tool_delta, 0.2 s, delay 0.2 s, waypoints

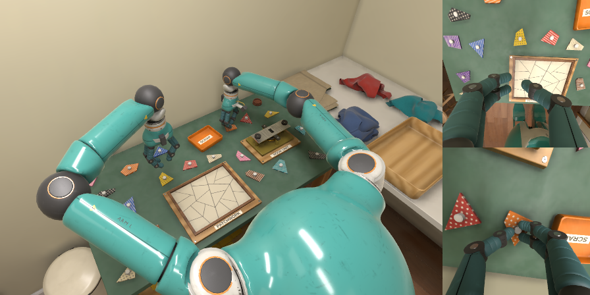R 32 853 942, -2 100 -5, -61 -5 -79, 6, tips 0 -12 144, 12 11 146, -12 11 145. L -185 676 580, 0 100 0, 83 0 55, 16, tips 0 17 145, 12 -16 146, -12 -16 146. Base. Camera 882, -1 73 68, 100 1 0

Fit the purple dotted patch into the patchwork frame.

R531559475500502450497t500502499i500498499m500499500 L475434532502500512501t500500500i500500500m500500500 B500500500
